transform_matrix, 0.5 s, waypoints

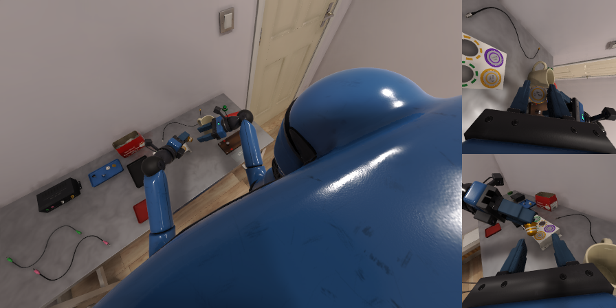R 508 -215 936, 50 78 -38, 82 -56 -6, 51. L 536 -140 944, 51 -72 -46, -15 -61 78, 36. Base. Camera 80 -42 1538, 37 -31 -88, -65 -76 0
right matrix: 0.262 0.824 0.503 0.508 0.280 -0.563 0.777 -0.215 0.924 -0.063 -0.378 0.936; gripper: 0.051
left matrix: 0.845 -0.154 0.512 0.536 0.328 -0.607 -0.724 -0.140 0.423 0.780 -0.462 0.944; gripper: 0.036
base: 0.000 0.000 0.000

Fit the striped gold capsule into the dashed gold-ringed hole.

right matrix: 0.665 0.435 0.607 0.582 0.193 -0.885 0.423 -0.351 0.722 -0.164 -0.673 0.968
left matrix: 0.712 -0.217 0.668 0.583 0.192 -0.854 -0.483 -0.097 0.675 0.473 -0.566 0.927; gripper: 0.033
